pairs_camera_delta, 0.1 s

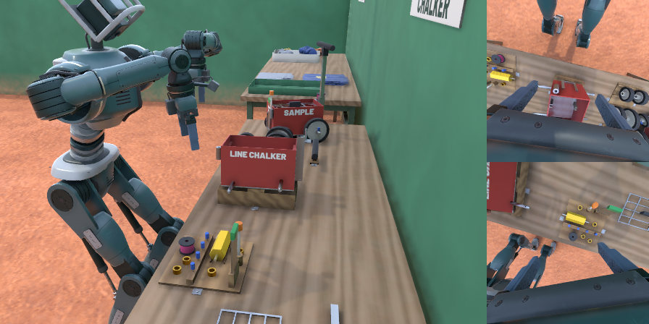R -145 -64 1108, 10 90 42, 34 36 -87, 110. L -161 -207 1436, 0 92 38, 17 -38 91, 110. Base. Camera 1459, 0 -92 -38

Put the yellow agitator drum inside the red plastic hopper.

R: position x=+1 y=+1 z=-1 rotation rx=+0.1 ry=+0.0 rz=+0.1 | L: position x=+1 y=+1 z=+0 rotation rx=+0.0 ry=+0.0 rz=+0.1 | base forward=+22 left=-12 turn_left=+1.7
